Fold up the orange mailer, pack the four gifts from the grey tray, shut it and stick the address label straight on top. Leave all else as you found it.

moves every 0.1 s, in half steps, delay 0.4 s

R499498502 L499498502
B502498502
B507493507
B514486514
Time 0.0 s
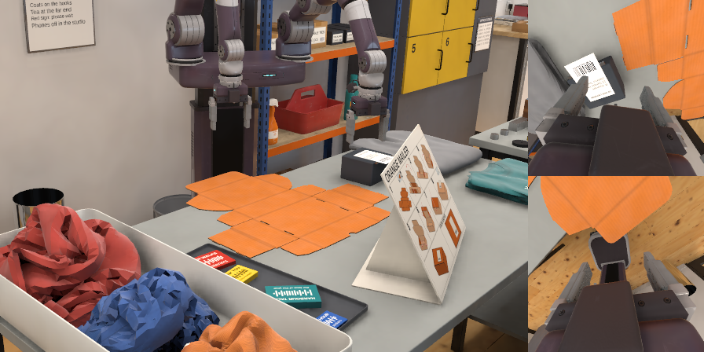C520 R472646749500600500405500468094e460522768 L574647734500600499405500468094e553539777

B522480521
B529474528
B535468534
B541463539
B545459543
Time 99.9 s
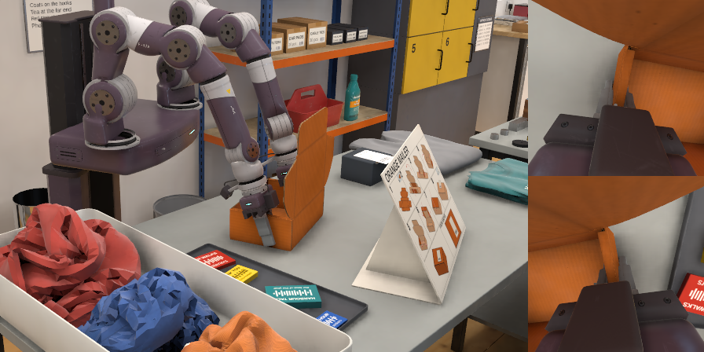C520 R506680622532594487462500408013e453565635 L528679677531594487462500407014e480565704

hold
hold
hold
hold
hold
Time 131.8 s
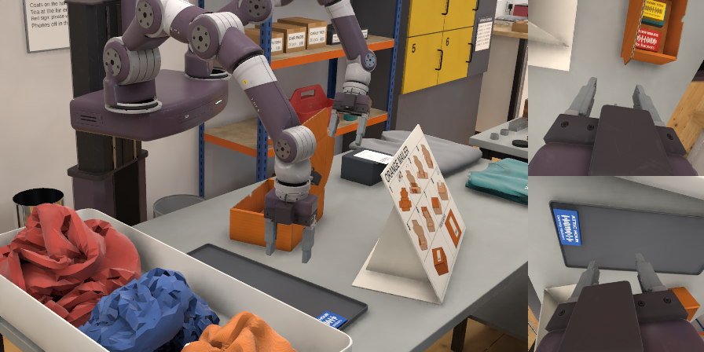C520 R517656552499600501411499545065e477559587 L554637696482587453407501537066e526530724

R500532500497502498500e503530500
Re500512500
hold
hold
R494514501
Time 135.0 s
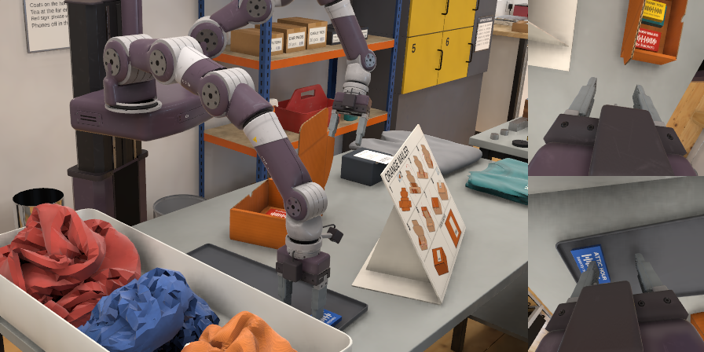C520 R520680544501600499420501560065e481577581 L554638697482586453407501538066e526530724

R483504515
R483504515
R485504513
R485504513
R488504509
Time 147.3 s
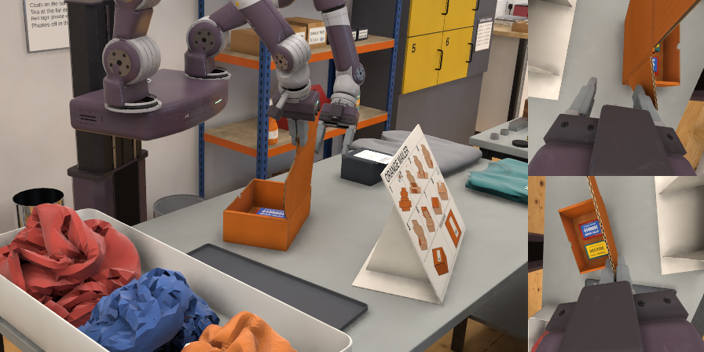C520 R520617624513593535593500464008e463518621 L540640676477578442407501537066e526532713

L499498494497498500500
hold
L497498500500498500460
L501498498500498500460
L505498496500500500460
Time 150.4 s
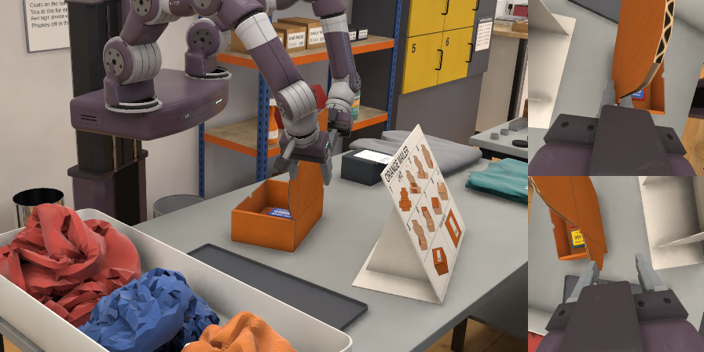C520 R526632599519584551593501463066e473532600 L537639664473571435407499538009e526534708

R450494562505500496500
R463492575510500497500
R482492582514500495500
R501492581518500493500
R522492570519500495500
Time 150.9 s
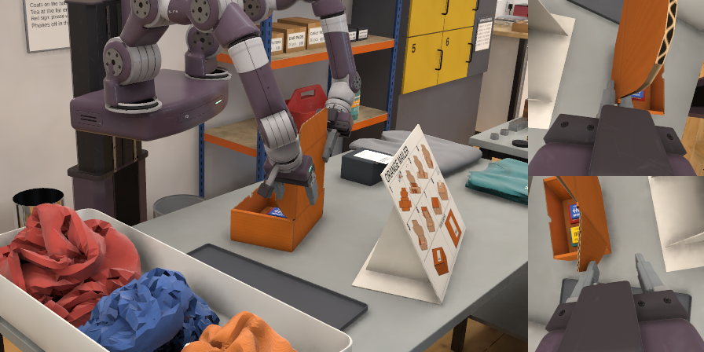C520 R517642605523581554593499462066e472537598 L537639664472571435408499539009e526534708

R534492551515500497500
R523494525508500496500
hold
hold
R497498500
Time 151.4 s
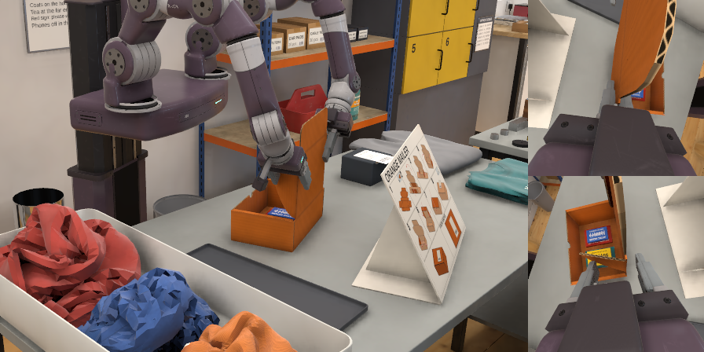C520 R519640624526572564593501462066e474538605 L537639664473571435407499538009e526535708

hold
R499498502500500500460
R503498500500500500460
R504498498500500500460
R503500500500500500490
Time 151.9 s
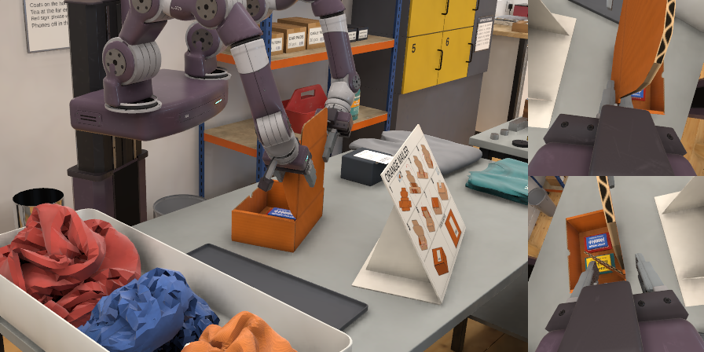C520 R520640625527571565593500463066e475538605 L537639664473571435407499538009e526534708

R499500502500500500494
R499500502500502500488
hold
hold
R499498502
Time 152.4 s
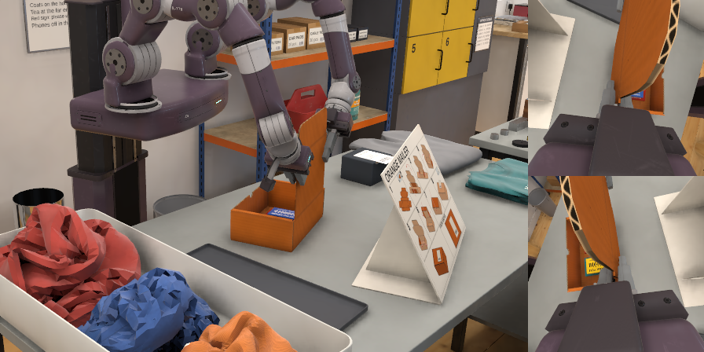C520 R521640625526571566593500463017e475539605 L537639664473571435408499538009e526534708

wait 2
L498498499500496500540
L498498499500496500540
L498498499500496500540
L499498502500498500521
hold
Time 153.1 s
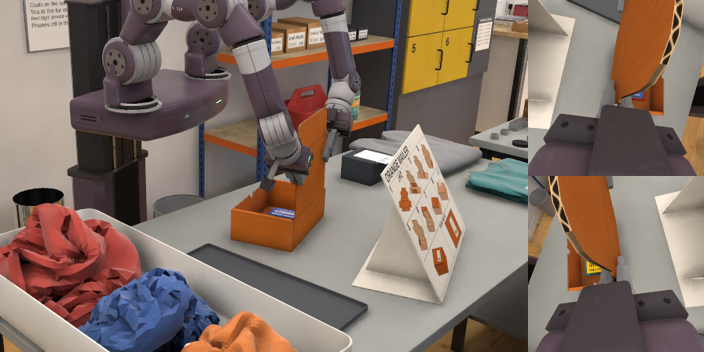C520 R521640625526571566593501463008e475539605 L537639664473571435408500539010e526534708

hold
L499494504501500498500
L507480518507500498500
L516462532512500494500
L525442549519500492500
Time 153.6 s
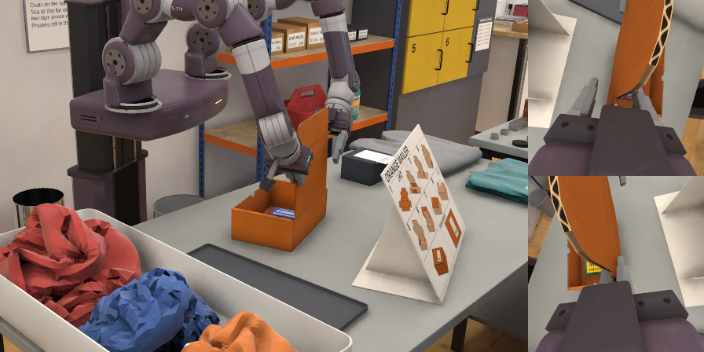C520 R521640625526571566593501462008e475539605 L537639664473571435407500537062e526534708

L537428554524500488500
L557422534528500484500
L566422503527500481500
L551430463523500480500
L524444433518500483500
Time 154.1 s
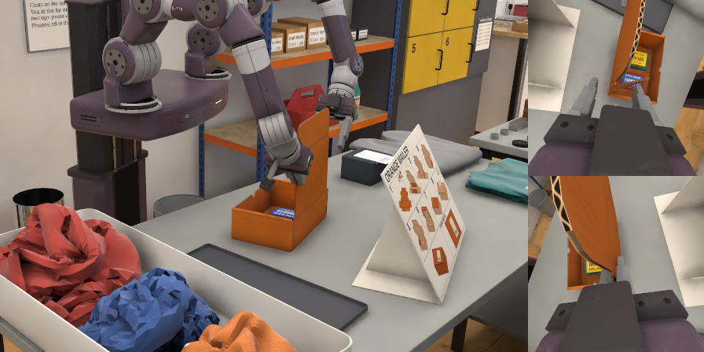C520 R521640625526571566593500462008e475539605 L543628673478580444407501537062e519522712

L489462409511500489500
L465478398506500492500
L455484395504498495500
L454484396504498495500
L455484398504500495500
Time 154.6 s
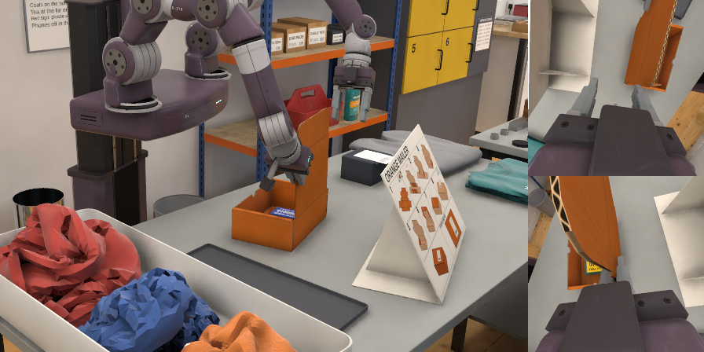C520 R521640625526571566593501462008e475539605 L553613664491591460408507538062e510514706

L459486406502500497500
L467490424501500498500
L478492450500500497500
L489496479
hold
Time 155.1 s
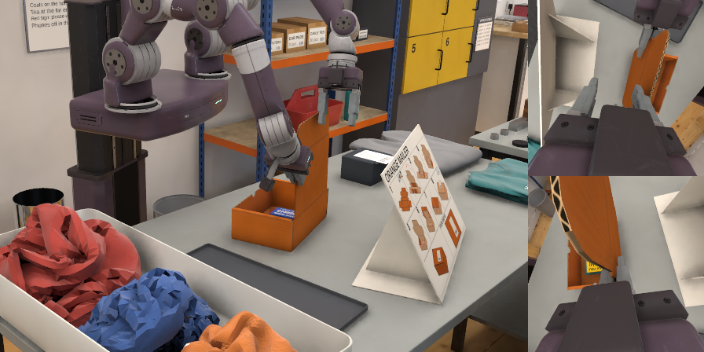C520 R521640625526571565593500462008e475539605 L541608634496593465408510537062e500513689

L498498503
hold
L499498502
L499498502500500500460
L488498506500502503460
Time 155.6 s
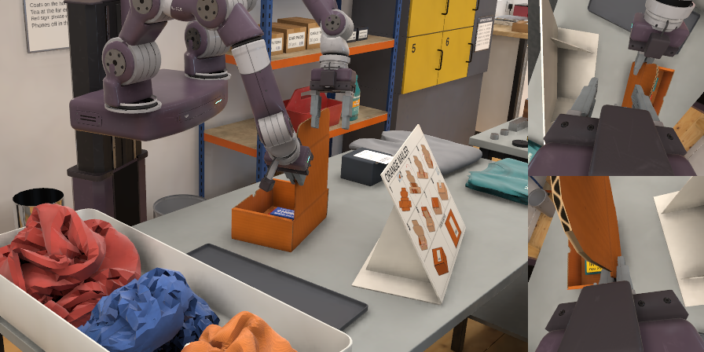C520 R521640625526571565593500462008e475539605 L538608627497593465408511537062e498514686

L471498511502504507460
L455498516504506511479
L446500521506506515500
L443506525506504512500
L441516528
L444528527
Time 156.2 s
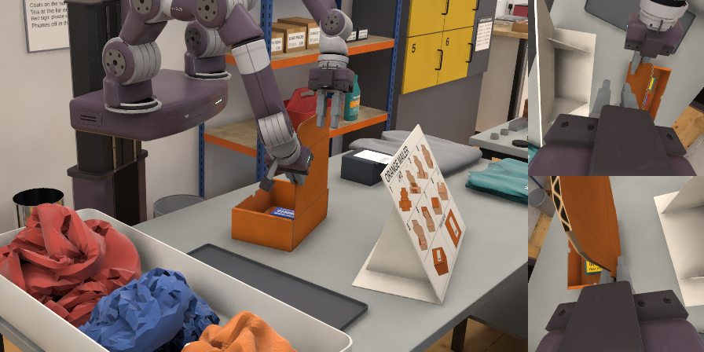C520 R521640625526571566593500462008e475539605 L534607628493594466408507539021e497512687

L448544525
L455558523
L461562521
L471558518
R500498500502500501500 L477552513
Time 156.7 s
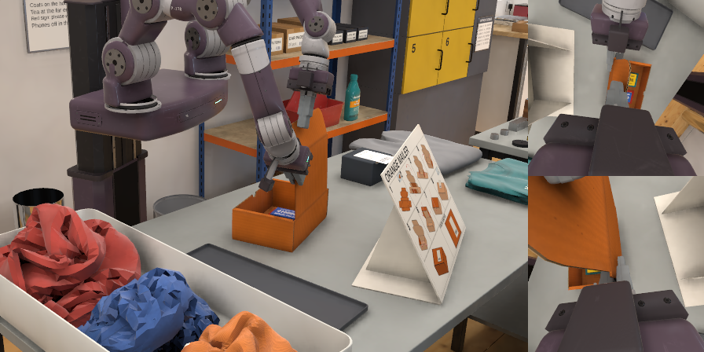C520 R520640625527571565593499462008e475539605 L519611634487594468409501541000e492510688

L486536509
L492518507
L500498503
L506482499
L515476494
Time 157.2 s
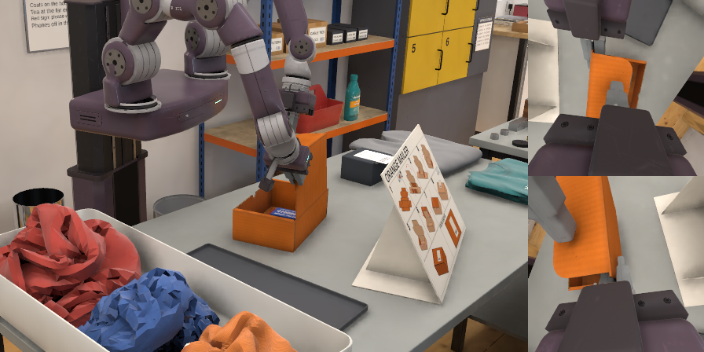C520 R520640625527571565593499463008e475539605 L512625637487594468409501541000e494514684

L526478489
L522486491
hold
L503498500
hold
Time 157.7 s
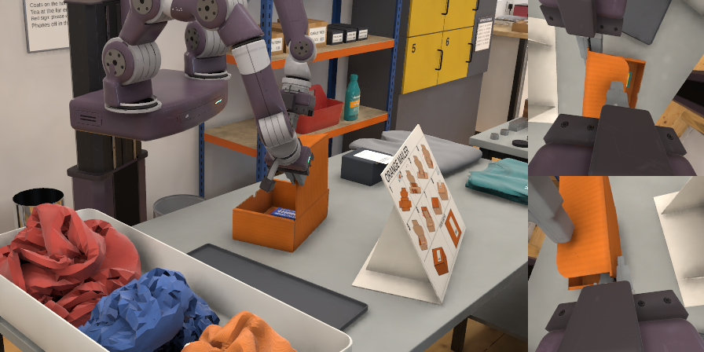C520 R521640624526571566593500462008e475539605 L514623637486594469409500541000e494513685

hold
R498498503500500500540
R499498502500500500540
R499498502500500500540
hold
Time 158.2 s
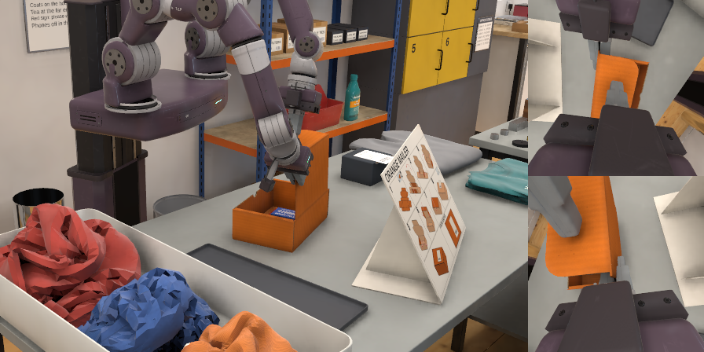C520 R521640624527571566593500462008e475539605 L516621636486594469409500541000e494513685

hold
hold
hold
R497488490496502502500
R493472477490502503500
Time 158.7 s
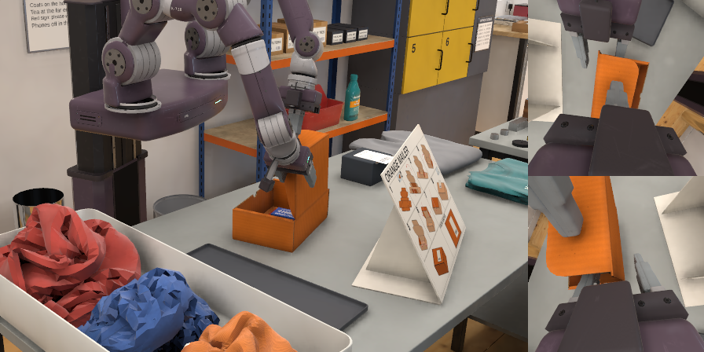C520 R520640625526571566593500463062e475539605 L516621636486594469409500541000e494513685

R487450457482504507500
R483436439477504510500
R508462430476504512500 L487504507
R545508431476502512500 L472508514
R565550462476500512500 L464512518
R564574501478500509500 L457514520
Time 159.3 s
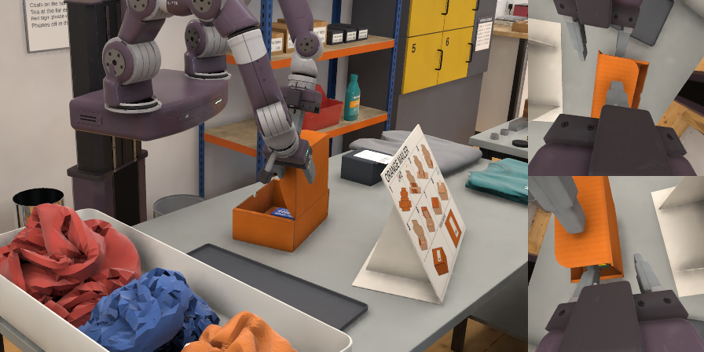C520 R519633618525577558592500460062e470529605 L516621636486594469409500541000e494513685

R552584540482500507500 L453518522
R537584566486500505500 L452522523
R532582577488500503500 L453526522e497506488
R528582579489502501500 L456530522e499510484
R521582571490502503500 L461536518e502514481
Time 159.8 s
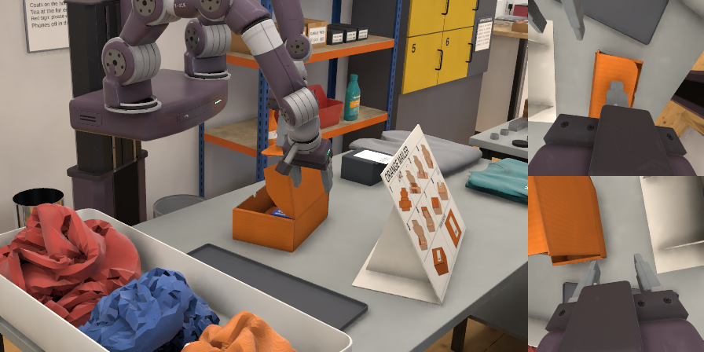C520 R531641608518589542591501459062e481539607 L508624639486594469409500541000e491511685

R511580559492500501500 L465540516e503520480
R500568540 L471538515
R489554524 L473534515
R487532510 L483522509
R494512505 L492510504
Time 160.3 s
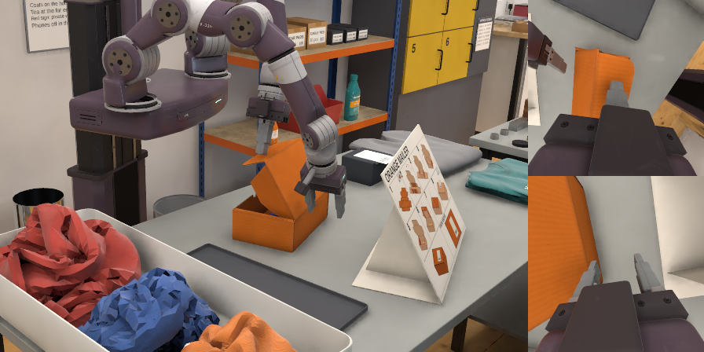C520 R538661625514593533591501459062e490551617 L498631644486594469409500541000e490513682

hold
R495502504499500502500 L499500502
hold
R495502504500500500500
hold
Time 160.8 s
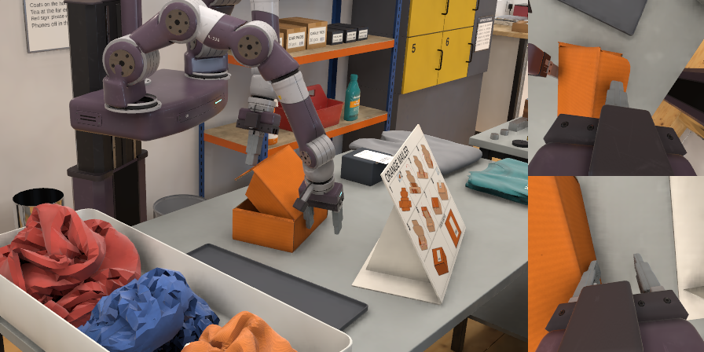C520 R538673631514594531591500459061e493560621 L492639646486594469409500541000e490518679

hold
R495500504 L504508498
L506516495
L506522495
L505522496
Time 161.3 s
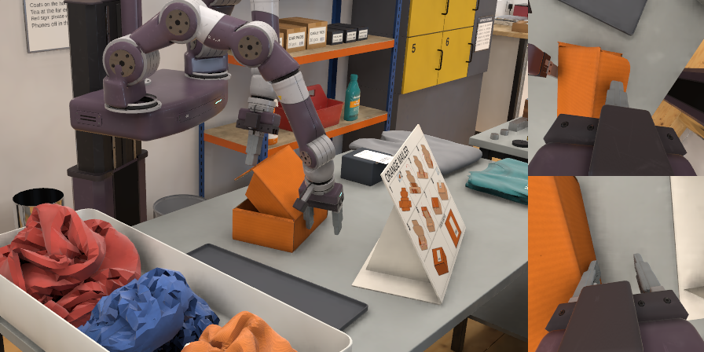C520 R538673631514594531591500459061e493560621 L492639646486594469409500541000e490518679

L506516495498498499500
L506510495
L505504496
hold
Le501506506
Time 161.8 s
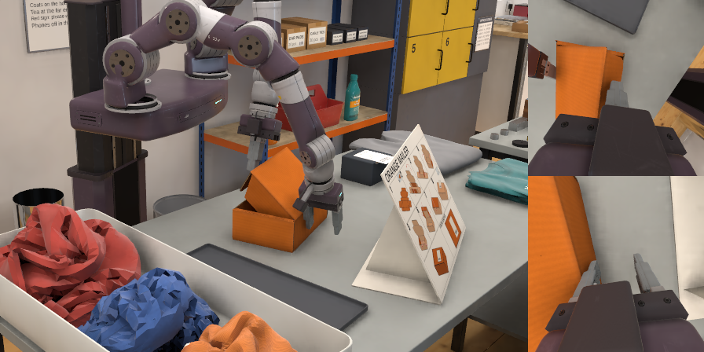C520 R538673631514594531591500459061e493560621 L493643646486594470409499541000e492521677

hold
hold
L500510497
L494520498
L491524498
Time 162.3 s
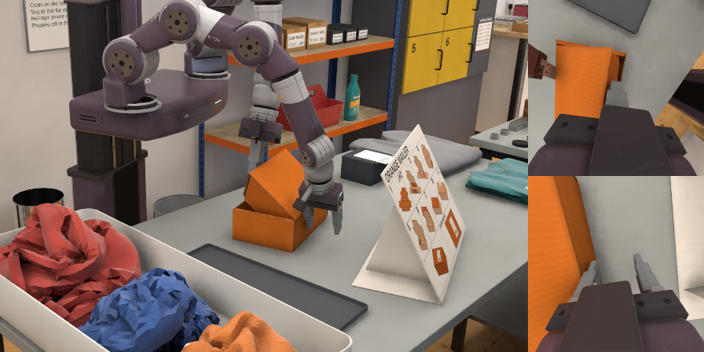C520 R538673631514594531591500459061e493560621 L494644646486594469409500541000e492523677

L493526500
L493528500
L493528500
L493530500
L492532501
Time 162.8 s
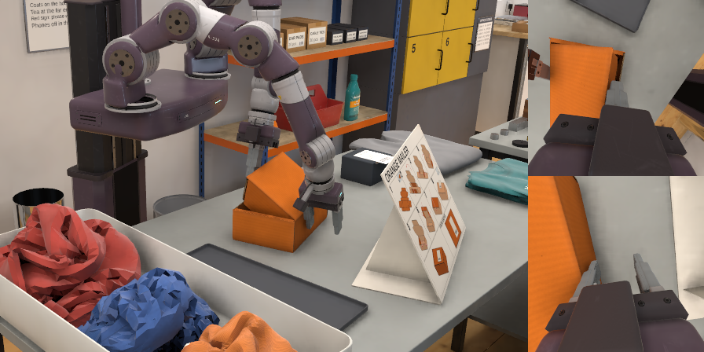C520 R538673630515594531591499459060e493560621 L492648646486594469409500541000e492527676

L484520505
L476506509
L480498510
hold
hold
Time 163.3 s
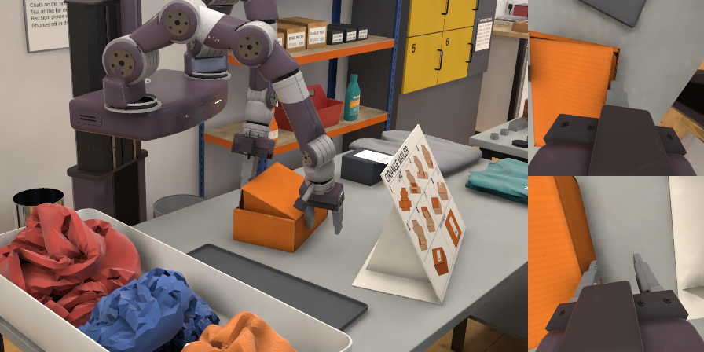C520 R538673630514594531591500459060e493560621 L489656647486594469409500540000e490534675

hold
hold
hold
L496514502
L493532502503500500500
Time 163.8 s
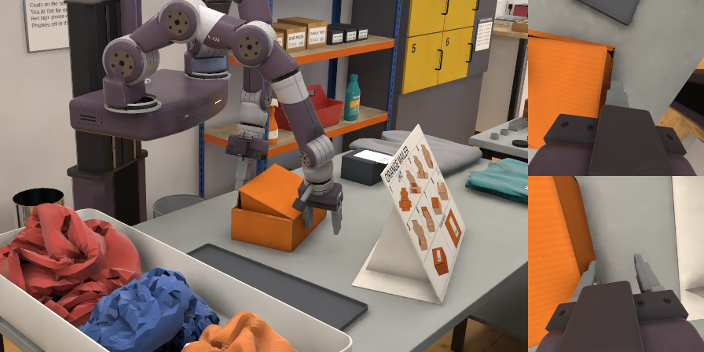C520 R537673631514594531591500459062e493560621 L486656648486594469409500541000e488534677

L493542502504500498500
L495546504504500498500
L496542502
L498536503501500498500
L499532502
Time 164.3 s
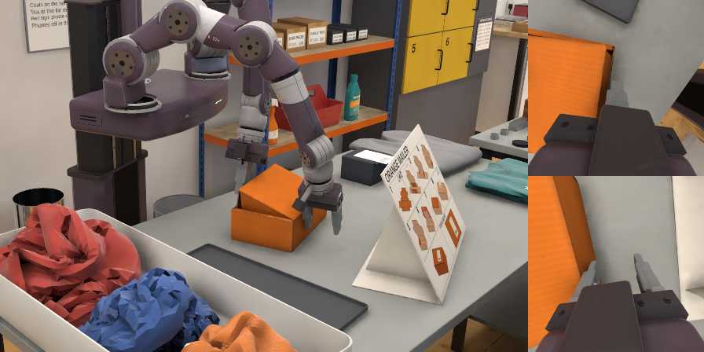C520 R537673631514594531591500459062e493560621 L486661649486594470409500541000e487540676

L499530502
L499528502
L499526502
L499522502
L499518502
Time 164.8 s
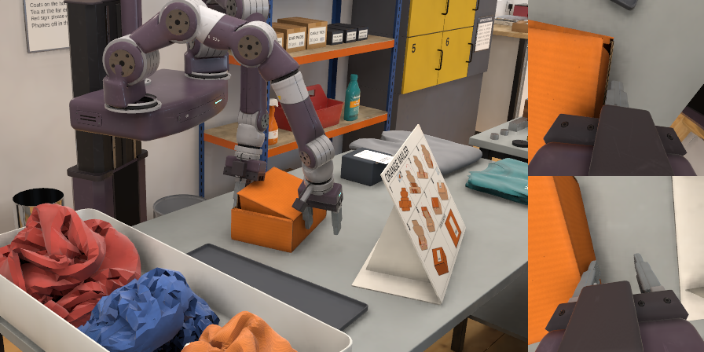C520 R537673631514594531591500459061e493560621 L485672649487595472409500541000e487549675

L499514502
L499510502
L499508502
L499506502
L499504502
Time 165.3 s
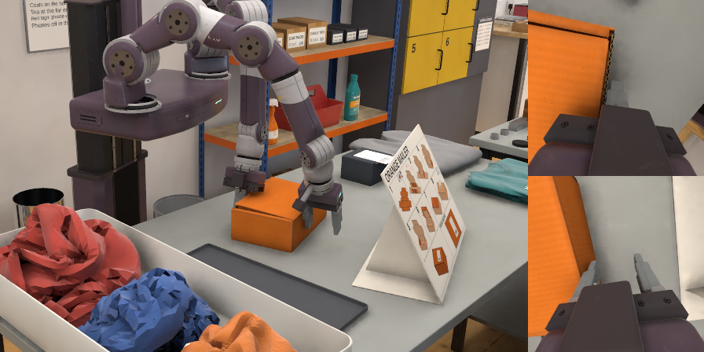C520 R537673631514594531591500459062e493560621 L485678649487595472409500541000e487555675

L499504502
hold
hold
hold
R501484498500500500470 L496476502
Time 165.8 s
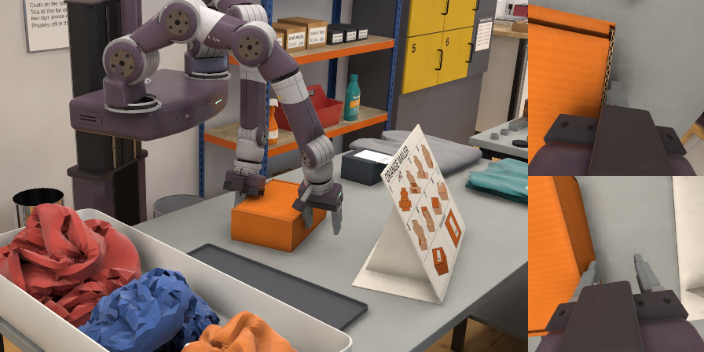C520 R537673631514594531591500459062e493560621 L485680649487595472409500541000e486557675

R501466496e497490498 L492450504e487456517
R503444492e491488498 L491426505e480434530
R503428490 L494410511
R504416488 L505396519
R501422483497500500500 L518394532
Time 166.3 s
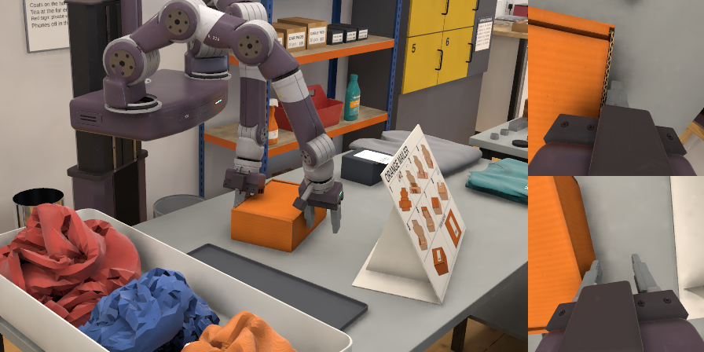C520 R538670630514594531591500459031e492558621 L485676649487595472409500541000e485553677

R478452456481494505500e491470498 L539414558e519418557
R451486429463488509500 L557440587500498503500
R441504412454484505500 L567464607
R453512411451484495500 L572478613500498500500
R502510431458484473500 L572484613500498500500
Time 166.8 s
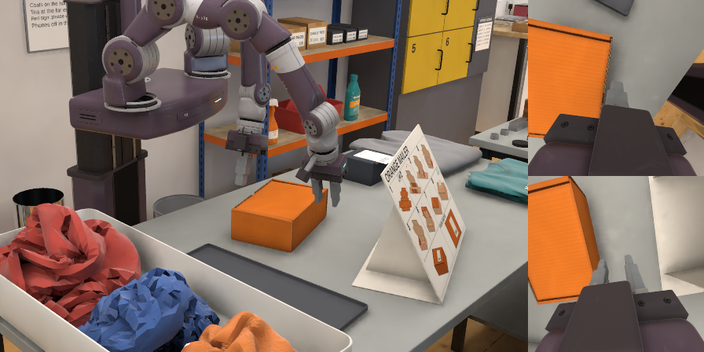C520 R537653624512596526592499461032e486545620 L489651657488595471409501541000e484529689

R550504458469484448500 L572486613e545490580
R569494472475484438500 L575486616502498501500e542492580
R561484483477480435500 L574486617e543494578
R538480516487470437500 L574484617501498498500
R515484562500458444500e509516489 L574486614501498498500e517500541
